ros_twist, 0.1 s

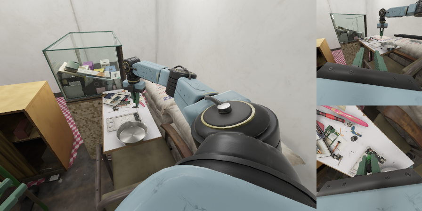R 462 -618 812, 0 0 -100, -99 -11 0, 12. L 458 -69 873, 27 -96 0, -93 -26 -26, 30. Camera 59 -80 1235, 36 -74 -57, -90 -44 0

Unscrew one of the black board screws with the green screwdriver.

right_twist: {linear: {x: 0.000, y: 0.000, z: 0.000}, angular: {x: -0.02, y: 0.00, z: -2.03}}
right_gripper: {position: 0.000}
left_twist: {linear: {x: 0.000, y: 0.000, z: 0.000}, angular: {x: 0.00, y: 0.00, z: 0.00}}
left_gripper: {position: 0.030}
